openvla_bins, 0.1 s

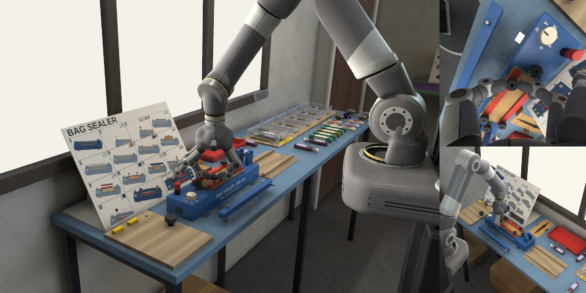R -19 97 1268, -3 94 34, -100 -5 6, 20, tips 0 -24 158, 30 118 162, 0 19 161, -30 118 162. Base. Camera 595, 3 -94 -34

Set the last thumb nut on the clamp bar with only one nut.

128 130 129 128 128 128 28 128 128 128 128 128 128 128 128 128 128 128 128 128 128 128
